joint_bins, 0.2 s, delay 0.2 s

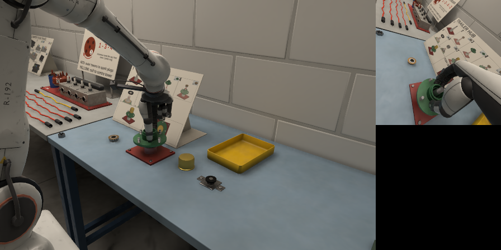R joints -18 11 113 31 33 -69, 577 261 84, 0 0 -100, 67 74 0, 47, tips 21 30 177, 34 99 178, 9 97 178, -15 61 80, -31 59 72. Torso joints 413. Camera 28 -462 492, 66 64 -39, 71 -71 2

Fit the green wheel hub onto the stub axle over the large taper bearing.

128 128 128 127 129 129 101 128 127 128 128 129 128 128 129 128 128 128 128 128 128 128 128
